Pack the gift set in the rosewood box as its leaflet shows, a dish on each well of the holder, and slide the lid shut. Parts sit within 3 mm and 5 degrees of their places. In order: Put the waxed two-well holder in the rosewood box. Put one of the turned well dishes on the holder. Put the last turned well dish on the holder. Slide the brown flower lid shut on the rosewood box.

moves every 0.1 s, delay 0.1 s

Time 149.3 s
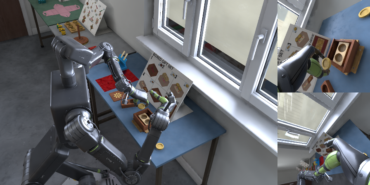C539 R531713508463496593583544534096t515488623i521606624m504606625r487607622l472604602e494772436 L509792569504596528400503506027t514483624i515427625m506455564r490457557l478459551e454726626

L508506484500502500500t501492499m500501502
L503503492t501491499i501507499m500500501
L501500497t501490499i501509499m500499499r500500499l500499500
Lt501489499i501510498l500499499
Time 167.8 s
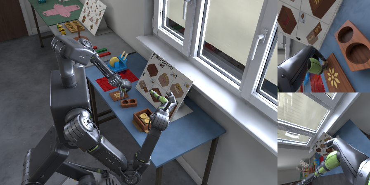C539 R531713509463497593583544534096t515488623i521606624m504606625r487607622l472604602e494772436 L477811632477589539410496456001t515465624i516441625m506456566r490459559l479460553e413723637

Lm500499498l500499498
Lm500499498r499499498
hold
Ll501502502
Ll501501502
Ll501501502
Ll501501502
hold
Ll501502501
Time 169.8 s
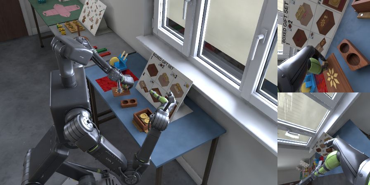C539 R531713508463497593583544534096t515488623i521606624m504606625r487607622l472604602e494772436 L485792618487589544403497477002t515465624i516441625m506455563r490458556l479462554e412720637

L522471456500515500500
L522473455500515500500e534497500
L522474455500516500500
L522475454500516500500
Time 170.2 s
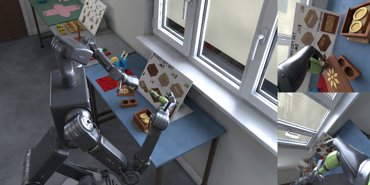C539 R531713509463497593583544534096t515488623i521606624m504606625r487607622l472604602e494771436 L495781599498589546400497500002t515465624i516441625m506455563r490458556l479462554e425719636

L522478453500516500500
L523480453500516499500e544494490
L524482453500516499500
L524486452500515500500
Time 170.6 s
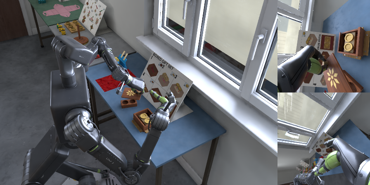C539 R531713508463496593583544534096t515488623i521606624m504606625r487607622l472604602e494772436 L505773579509589545403498524002t515465624i516441625m506455563r490458556l479462554e444718632

L525489451500515500500
L524494451500516500500
L524498451499516499500e538499476
L524503451499516499500e536499474
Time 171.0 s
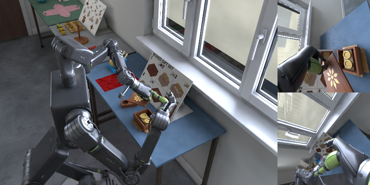C539 R531713508463496593583544534096t515488623i521606624m504606625r487607622l472604602e494772436 L516770558519589542411497546002t515465624i516441625m506455563r490458556l479462554e463717622

L524508452500516499500
L523515455500516499500
L522522456500516499500
L521527459499516499500
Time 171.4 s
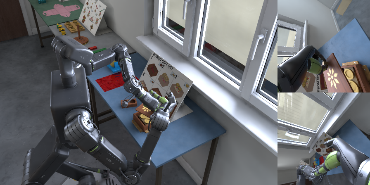C539 R531713508463496593583544534096t515488623i521606624m504606625r487607622l472604602e494772436 L527776538529588537424497565002t515465624i516441625m506455563r490458556l479462554e476721609

L519533463499516500500e517518476
L517538468500516499500e513519479
L513540474500515499500e509522481
L507535484499512499500e503519489
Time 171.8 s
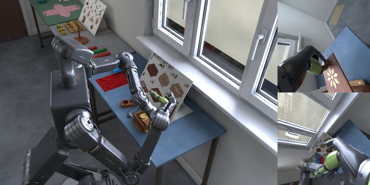C539 R531713508463496593583544534096t515488623i521606624m504606625r487607622l472604602e494772436 L535792522536588530441497581002t515465624i516441625m506455563r490458556l479462554e482729599

L503526494499508499500
L500515500499505499500
L499507501
hold
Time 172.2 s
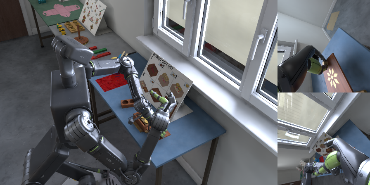C539 R531713508463496593583544534096t515488623i521606624m504606625r487607622l472604602e494772436 L536800520539588526448498585002t515465624i516441625m506455563r490458556l479462554e482733598

L499500500500500500500
L499499501
hold
hold
hold
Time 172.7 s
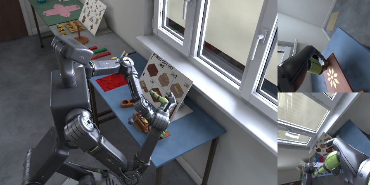C539 R531713508463496593583544534096t515488623i521606624m504606625r487607622l472604602e494772436 L536800521539588526448498585002t515465624i516441625m506455563r490458556l479462554e481733598

hold
L499499501
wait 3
L496499506500499500500
L494499510500498499500
L495499509
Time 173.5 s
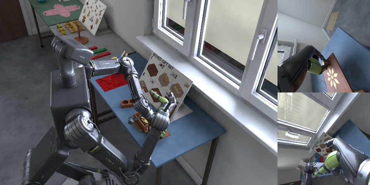C539 R531713508463496593583544534096t515488623i521606624m504606625r487607622l472604602e494772436 L535800522539588526447498585002t515465624i516441625m506455563r490458556l479462554e480733600

L497499505
L498499502
hold
hold
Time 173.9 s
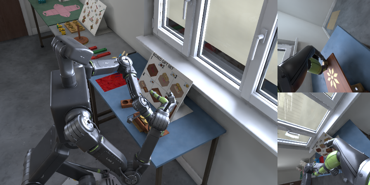C539 R531713508463496593583544534096t515488623i521606624m504606625r487607622l472604602e494772436 L534800524540588526447499585002t515465624i516441625m506455563r490458556l479462554e479733601

hold
L499499501
L499500501499500500500
L498500503
L496499504
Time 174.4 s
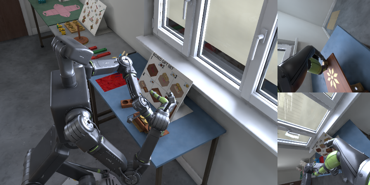C539 R531713508463496593583544534096t515488623i521606624m504606625r487607622l472604602e494772436 L534801524539588525447499585002t515465624i516441625m506455563r490458556l479462554e479734602

L495499505
L496499505
L496499505
L496499505
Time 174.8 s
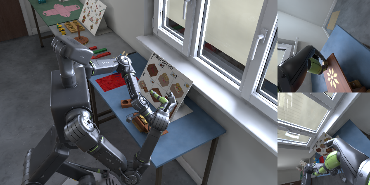C539 R531713508463496593583544534096t515488623i521606624m504606625r487607622l472604602e494772436 L533801527539588525447500585002t515465624i516441625m506455563r490458556l479462554e477734604

L497499504
L498499502
hold
hold
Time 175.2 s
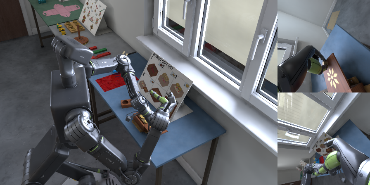C539 R531713508463496593583544534096t515488623i521606624m504606625r487607622l472604602e494772436 L532801528539588525447500585002t515465624i516441625m506455563r490458556l479462554e476734605

L493498509
L488497518
L484498524
L483499526e481494521
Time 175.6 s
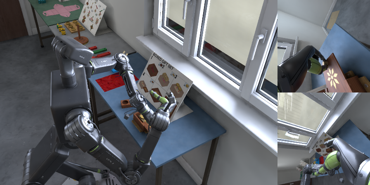C539 R531713508463496593583544534096t515488623i521606624m504606625r487607622l472604602e494772436 L528800534540588525447500585002t515465624i516441625m506455563r490458556l479462554e471733611

L483499527e479493522
L483498527e478493520
L485498524
L487499520
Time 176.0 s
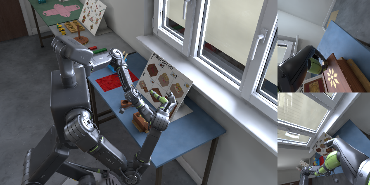C539 R531713508463496593583544534096t515488623i521606624m504606625r487607622l472604602e494772436 L521800546540588525447500585002t515465624i516441625m506455563r490458556l479462554e462730620

L490500515
L493498510
L496498504
hold
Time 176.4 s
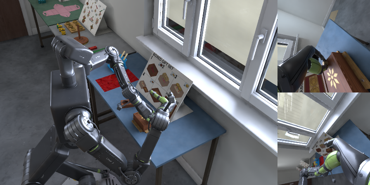C539 R531713508463496593583544534096t515488623i521606624m504606625r487607622l472604602e494772436 L518800550540588525447500585001t515465624i516441625m506455563r490458556l479462554e457729624

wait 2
L499499500t500493498i501507498
Lt500498499i500502499
Lt500501500i500499500
Lt500503500i500497500
Lt500505500i500495500
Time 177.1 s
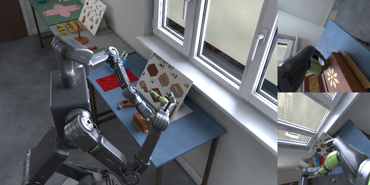C539 R531713508463496593583544534096t515488623i521606624m504606625r487607622l472604602e494772436 L518800550539588525447500585004t515466624i516439625m506455563r490458556l479462554e457730624

Lt500509500i499492500m500502503r500500503l500500503
Lt500507500i499494500m500503505r500501504
Lm500500506r500500505
L500497500m500500504r500500504l501500502
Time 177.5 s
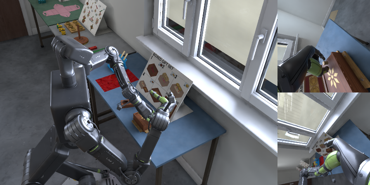C539 R531713508463496593583544534096t515488623i521606624m504606625r487607622l472604602e494772436 L518800550539588525447500585014t515474624i515432625m506457567r490458560l479462557e457729624

L499488500m500500503r500500504
L499477499i500501500m500500502
L499465498497502499500m500500502r500500502l500499501
L498456497494503497500m500500502r500500502
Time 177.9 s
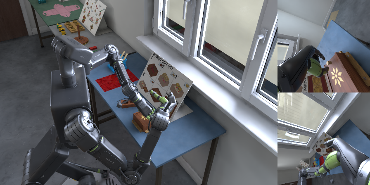C539 R531713508463496593583544534096t515488623i521606624m504606625r487607622l472604602e494772436 L519791550540589523448501585015t515474624i515431625m506457570r490458564l479462558e456724625

L497452495493504497500m500500502l500499501e488474509
L497451494493504497500m500500502r500501501l500499501e490472508
L498451493492504497500m500500502r500501501e488472506
L498454492492504498500m500499502e488477506
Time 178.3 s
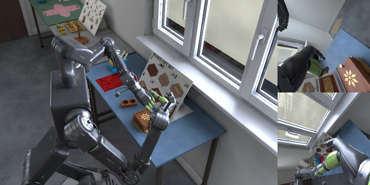C539 R531713508463496593583544534096t515488623i521606624m504606625r487607622l472604602e494772436 L518771547545589511453513587015t515474624i515432625m506458572r490459565l478461559e451713629

L498462494494503498500r500501501e490482504
L498473495496502499500e494488502
L499486497
hold
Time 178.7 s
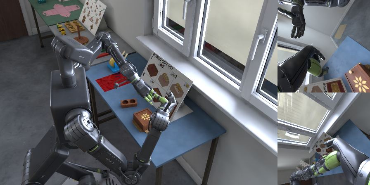C539 R531713508463496593583544534096t515488623i521606624m504606625r487607622l472604602e494772436 L518759545547588504456519588015t515474624i515432625m506457574r490460566l478461560e448708630

Lm500500501
L499499500
hold
L498499499500500499500
L499499499
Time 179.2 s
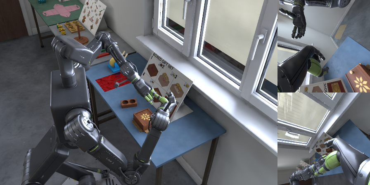C539 R531713508463496593583544534096t515488623i521606624m504606625r487607622l472604602e494772436 L518759545547588504456519588015t515474624i515432625m506457574r490460566l478461560e448708630

hold
hold
hold
hold
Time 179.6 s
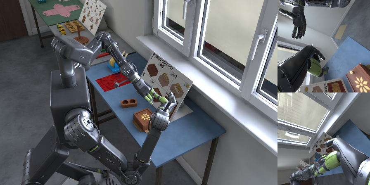C539 R531713508463496593583544534096t515488623i521606624m504606625r487607622l472604602e494772436 L518759545547588504456520588015t515474624i515432625m506457574r490460566l478461560e448708630

hold
hold
hold
hold
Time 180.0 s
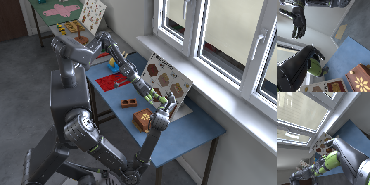C539 R531713508463496593583544534096t515488623i521606624m504606625r487607622l472604602e494772436 L518759545547588504456520588015t515474624i515432625m506457574r490460566l478461560e448708630

hold
hold
hold
hold
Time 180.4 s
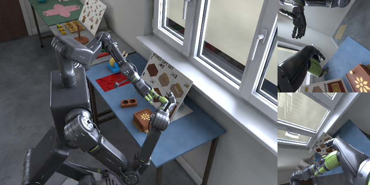C539 R531713508463496593583544534096t515488623i521606624m504606625r487607622l472604602e494772436 L518759545547588504456520588015t515474624i515432625m506457574r490460566l478461560e448708630

done
